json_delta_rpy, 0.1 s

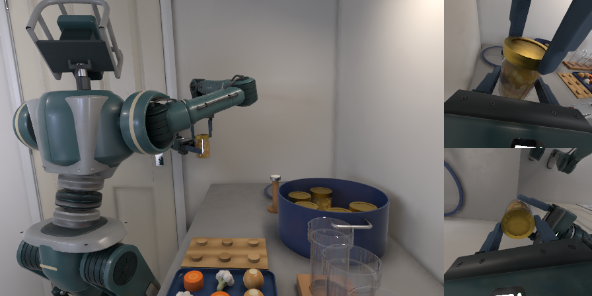R 453 -181 265, 0 0 -100, -54 84 0, 65. L 453 -184 200, -2 -97 -24, -100 2 1, 71. Base. Camera -573 -652 392, 93 34 -17, 34 -94 -4

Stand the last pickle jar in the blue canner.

{"right": {"grip": 0.51}, "left": {"grip": 0.51}}
